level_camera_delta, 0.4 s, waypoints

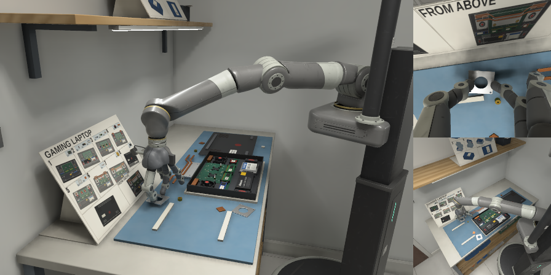R -155 548 1021, -1 100 0, 42 1 91, 35, tips 0 -29 176, 30 105 172, 0 29 178, -30 112 167. Base. Camera 593, 1 32 95, 100 -2 0

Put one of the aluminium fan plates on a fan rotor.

R500491500500499499485t500512496i500504497m500482494r500487508 B500500500
